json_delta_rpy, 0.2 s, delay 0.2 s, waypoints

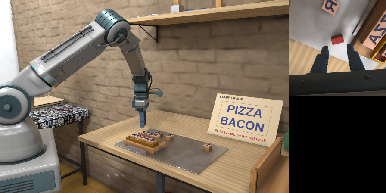R 570 219 75, 1 -2 -100, -53 -85 2, 34. Base. Camera 143 -803 433, 39 90 -20, 92 -40 -2

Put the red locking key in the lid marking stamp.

{"arm": {"position": {"x": -0.2, "y": 0.5, "z": -1.5}, "rotation": {"roll": 0.0, "pitch": 0.0, "yaw": -3.5}, "grip": 0.30}}
